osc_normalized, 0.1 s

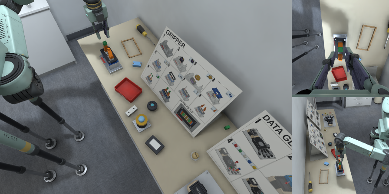R 548 265 194, 1 0 -100, 95 30 1, 28. Base. Camera 593 -457 784, 12 48 -87, 97 -23 0

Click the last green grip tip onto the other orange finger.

[-0.001, -0.001, 0.037, 0.000, 0.000, 0.000, 0.53, 0.000, 0.000, 0.000]
